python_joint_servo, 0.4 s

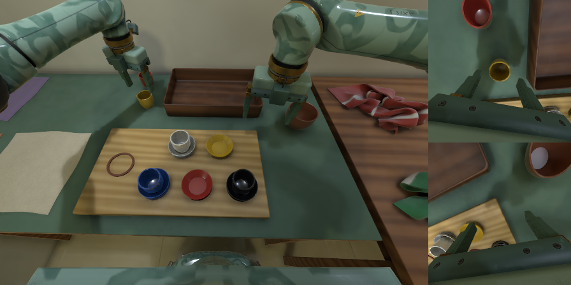R joints 110 36 -92 108 -119 109 -132, 491 -138 118, -1 1 -100, -20 -98 -1, 99. L joints 101 30 -83 61 123 -115 49, 653 245 91, 0 0 -100, -35 -94 0, 73. Torso joints 216. Base. Head 0 56. Camera 192 0 437, 56 0 -83, 0 -100 0
right.servo_j([1.923, 0.636, -1.605, 1.878, -2.072, 1.902, -2.307])
right.gripper.move(0.099)
left.servo_j([1.764, 0.515, -1.450, 1.067, 2.150, -2.002, 0.856])
left.gripper.move(0.073)
torso.move(0.216)
base.move(0.000, 0.000, 0.000)
head.move(0.000, 0.978)

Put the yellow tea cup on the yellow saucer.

right.servo_j([1.959, 0.780, -1.672, 1.736, -2.068, 1.893, -2.507])
right.gripper.move(0.106)
left.servo_j([1.717, 0.510, -1.445, 1.060, 2.095, -1.950, 0.824])
